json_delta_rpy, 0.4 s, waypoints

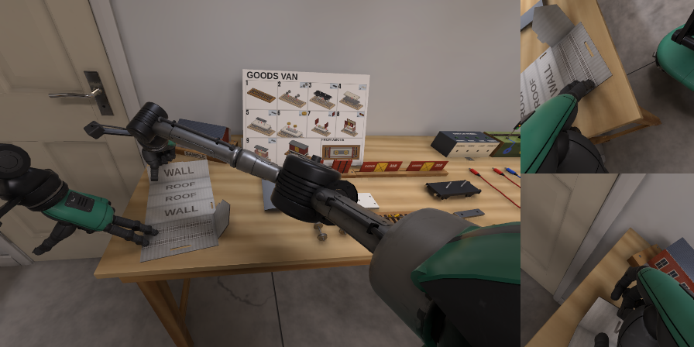R 687 -51 31, -2 10 -99, 97 -23 -5, 29, tips 16 17 107, 16 78 107, 6 44 74, -10 40 66, -22 39 59. L 510 107 15, 7 30 -95, 17 94 31, 96, tips 17 30 115, 28 -144 96, 5 -161 91, -8 -30 78, -19 -32 73. Base. Camera 137 -45 434, 65 -42 -63, -50 -87 7

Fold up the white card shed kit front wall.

{"right": {"position": {"x": -20.6, "y": 4.8, "z": -4.4}, "rotation": {"roll": -0.8, "pitch": -3.3, "yaw": -0.4}, "thumb": {"thumb_x": 0.1, "thumb_y": 0.1, "thumb_z": 0.0}, "index": {"index_x": 0.0, "index_y": -0.1, "index_z": 0.0}, "middle": {"middle_x": 0.0, "middle_y": 0.0, "middle_z": 0.1}, "ring": {"ring_x": -0.1, "ring_y": 0.2, "ring_z": -0.1}, "little": {"little_x": 0.4, "little_y": 0.0, "little_z": -0.4}}, "left": {"position": {"x": 0.2, "y": 6.3, "z": -11.4}, "rotation": {"roll": 4.6, "pitch": -0.2, "yaw": 0.4}, "thumb": {"thumb_x": 0.0, "thumb_y": 0.1, "thumb_z": 0.0}, "index": {"index_x": -3.0, "index_y": 10.3, "index_z": 10.2}, "middle": {"middle_x": -4.9, "middle_y": 10.2, "middle_z": 13.3}, "ring": {"ring_x": -1.0, "ring_y": 0.2, "ring_z": 0.7}, "little": {"little_x": 1.5, "little_y": -0.2, "little_z": -0.3}}, "base": {"forward": -0.1, "left": 0.0, "turn_left": 0.0}}
